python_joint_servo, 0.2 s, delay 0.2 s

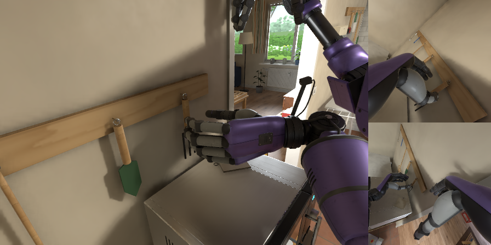R joints 155 41 -94 103 -67 99 -117, 510 -241 504, 0 0 -100, 100 0 0, 168, tips 26 -19 216, 37 182 218, 7 183 219, -22 184 213, -49 181 180. L joints 72 21 -74 125 -9 -93 161, 769 -54 237, 70 -71 -5, -71 -70 -2, 70, tips 26 -34 218, 36 -130 219, 7 -130 219, -22 -131 213, -48 -134 191. Torso joints 637. Camera 792 539 501, 5 -91 -42, -100 -2 -9
right.servo_j([2.702, 0.719, -1.638, 1.804, -1.173, 1.726, -2.037])
right.gripper.move(0.168)
right.move_thumb(0.026, -0.019, 0.216)
right.move_index(0.037, 0.182, 0.218)
right.move_middle(0.007, 0.183, 0.219)
right.move_ring(-0.022, 0.184, 0.213)
right.move_little(-0.049, 0.181, 0.180)
left.servo_j([1.264, 0.358, -1.300, 2.187, -0.157, -1.620, 2.807])
left.gripper.move(0.070)
left.move_thumb(0.026, -0.034, 0.218)
left.move_index(0.036, -0.130, 0.219)
left.move_middle(0.007, -0.130, 0.219)
left.move_ring(-0.022, -0.131, 0.213)
left.move_little(-0.048, -0.134, 0.191)
torso.move(0.637)

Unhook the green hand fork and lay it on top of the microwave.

right.servo_j([2.702, 0.719, -1.638, 1.806, -1.174, 1.725, -2.035])
left.servo_j([1.199, 0.326, -1.277, 2.171, -0.238, -1.616, 2.806])
left.move_middle(0.007, -0.131, 0.219)
